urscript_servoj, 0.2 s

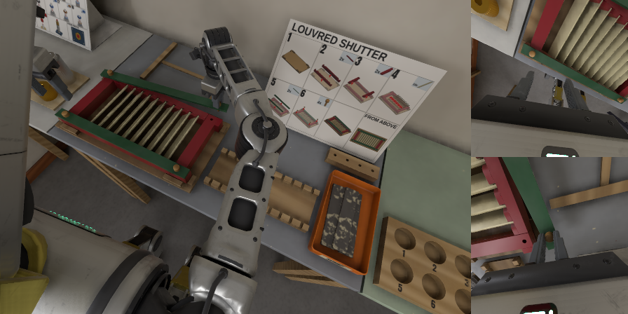R joints 86 1 -86 43 -95 90 -43, 576 -33 931, 0 0 -100, 99 -10 0, 16. L joints 78 73 -58 119 98 -110 55, 354 322 1043, 0 0 -100, 16 -99 0, 60. Torso joints 406. Base. Camera 127 -220 1486, 45 11 -89, 34 -94 6
servoj([1.5058, 0.0258, -1.5024, 0.7542, -1.6608, 1.5688, -0.7442]) # right
rq_move(217) # right
servoj([1.3658, 1.2795, -1.0042, 2.0741, 1.7027, -1.9192, 0.9639]) # left
rq_move(116) # left
set_torso([0.406])
set_base([0.000, 0.000, 0.0000])

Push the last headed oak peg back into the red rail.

servoj([1.5093, 0.0432, -1.5006, 0.7963, -1.6587, 1.5755, -0.7200]) # right
rq_move(254) # right
